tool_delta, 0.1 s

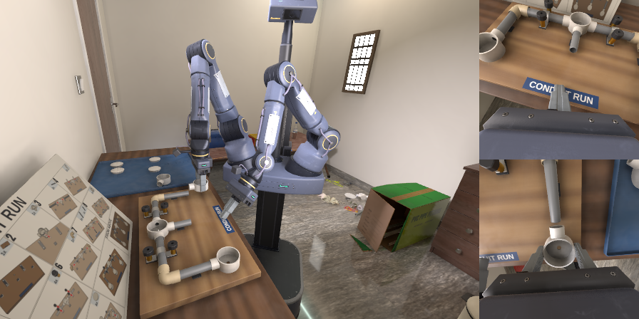R -140 416 775, -1 100 1, -40 -1 92, 59. L -34 442 613, -57 72 -39, -57 -1 82, 0. Base. Camera 478, 1 36 93, 100 -4 0

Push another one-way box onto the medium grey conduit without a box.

R499499514500500500490 L480498507501493500501 B500500500
